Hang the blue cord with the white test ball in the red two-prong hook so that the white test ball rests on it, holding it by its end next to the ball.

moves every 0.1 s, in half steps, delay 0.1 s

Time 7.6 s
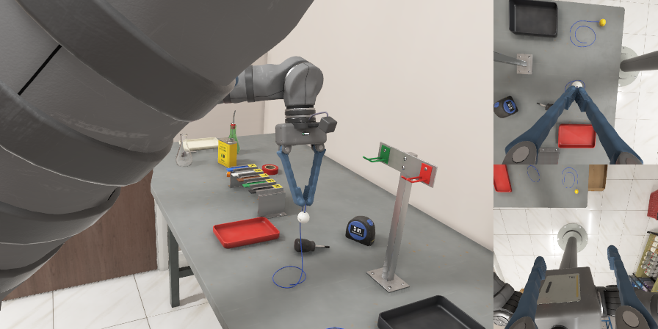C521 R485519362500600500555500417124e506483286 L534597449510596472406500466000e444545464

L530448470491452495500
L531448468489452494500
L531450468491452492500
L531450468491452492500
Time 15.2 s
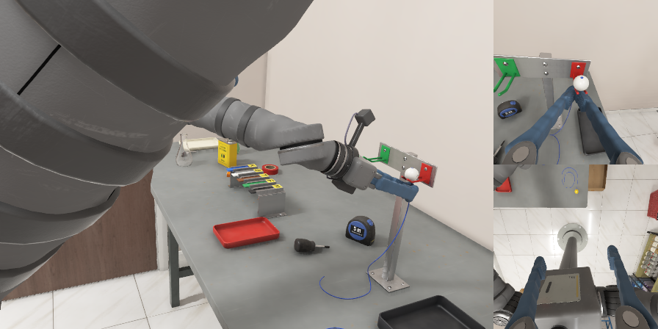C521 R485519362500600500555500417124e506483286 L583583437589541519521500402000e450544458

L500500500500500500536
hold
hold
hold
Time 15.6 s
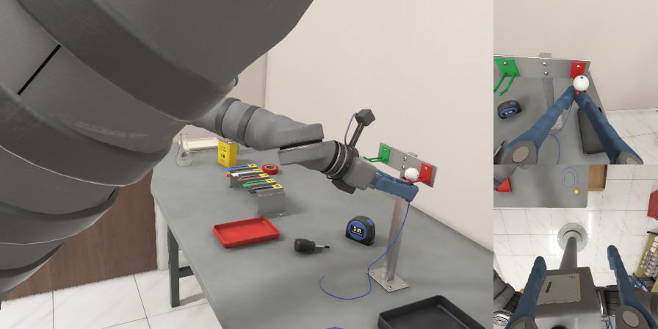C521 R485519362500600500555500417124e506483286 L583583437589541519521500402000e450544458

hold
hold
hold
hold
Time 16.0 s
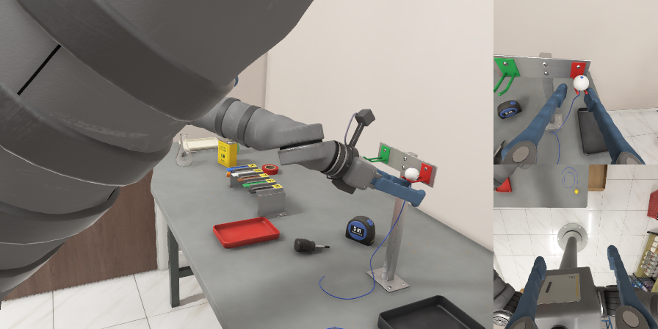C521 R485519362500600500555500417124e506483286 L583583437589541519521500402036e450544458

hold
hold
hold
L478500495
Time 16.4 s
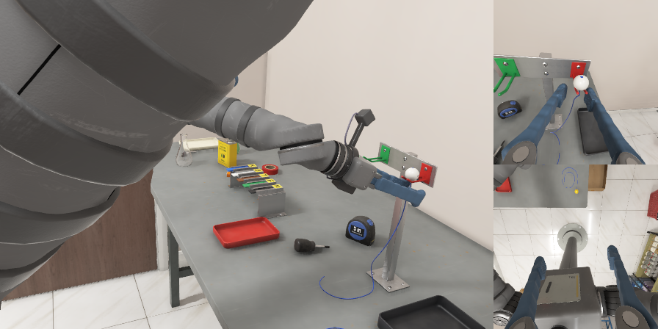C521 R484519362500600500555500417124e506483286 L583583437589541519521500402036e450544458

L456498490e477464522
L424496485497500510500e465436531
L404492482495500522500e458416530
L394488479494500533500
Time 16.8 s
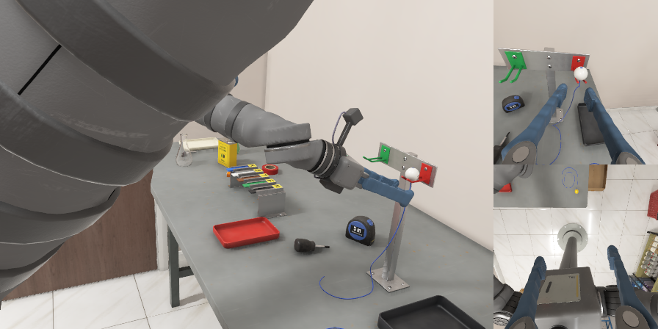C521 R485519362500600500555500417124e506483286 L575583435588543519521500402036e446540462

L398482480494500536500
L417480482493500531500
L437484485494500526500
L462490493
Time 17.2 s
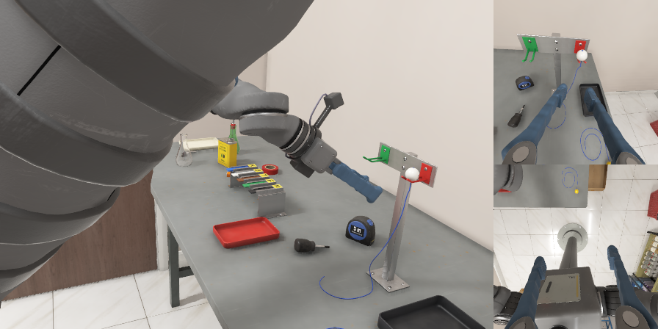C521 R484519362500600500555501417124e506483286 L559580432579558517521500402036e439527466

hold
hold
hold
hold
